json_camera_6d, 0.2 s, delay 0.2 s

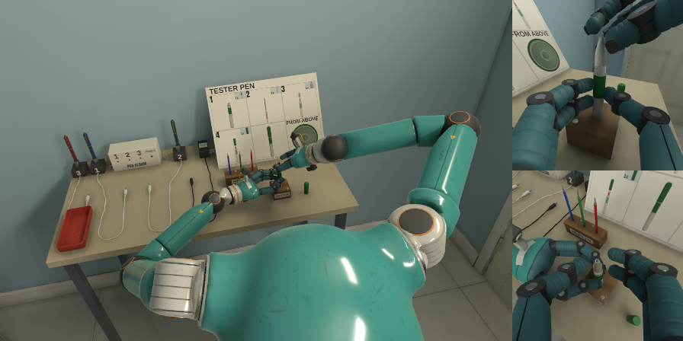R 81 -24 1189, -55 15 82, 68 -49 55, 25, tips 0 -22 146, 12 20 147, -12 20 147. L 71 25 1232, 87 -31 39, 50 52 -70, 8, tips 0 14 146, 12 -11 146, -12 -11 146. Base. Camera 863, -6 -78 -62
{"right": {"position": [0.081, -0.024, 1.189], "rotation": [-0.488, -0.856, -0.170, 0.677, -0.494, 0.546], "gripper": 0.025, "thumb": [0.000, -0.022, 0.146], "index": [0.012, 0.020, 0.147], "middle": [-0.012, 0.020, 0.147]}, "left": {"position": [0.071, 0.025, 1.232], "rotation": [-0.013, -0.799, -0.601, 0.498, 0.516, -0.697], "gripper": 0.008, "thumb": [0.000, 0.014, 0.146], "index": [0.012, -0.011, 0.146], "middle": [-0.012, -0.011, 0.146]}, "base": [0.000, 0.000, 0.000]}

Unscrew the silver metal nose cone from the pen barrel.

{"right": {"position": [0.082, -0.023, 1.193], "rotation": [-0.692, -0.721, -0.035, 0.582, -0.586, 0.563], "gripper": 0.025, "thumb": [0.000, -0.021, 0.146], "index": [0.012, 0.021, 0.147], "middle": [-0.012, 0.020, 0.147]}, "left": {"position": [0.071, 0.025, 1.232], "rotation": [-0.013, -0.800, -0.600, 0.498, 0.515, -0.697], "gripper": 0.000, "thumb": [0.000, -0.002, 0.139], "index": [0.012, 0.000, 0.141], "middle": [-0.012, 0.000, 0.141]}, "base": [0.000, 0.000, 0.000]}
